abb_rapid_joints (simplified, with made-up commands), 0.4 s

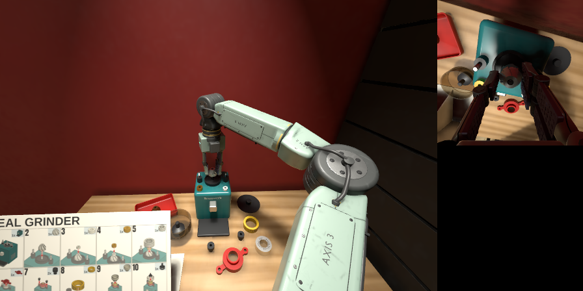R joints 24 113 -81 89 -67 99 33, 702 214 209, 0 0 -100, 58 -81 0, 34. Torso joints 600. Base. Camera 242 30 578, 83 29 -47, 33 -94 0
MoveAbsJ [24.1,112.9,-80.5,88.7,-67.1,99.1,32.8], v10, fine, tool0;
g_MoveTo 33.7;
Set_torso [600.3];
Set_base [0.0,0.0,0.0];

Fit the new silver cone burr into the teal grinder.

MoveAbsJ [24.4,112.1,-81.1,89.7,-67.7,98.2,33.1], v30, fine, tool0;
g_MoveTo 26.4;
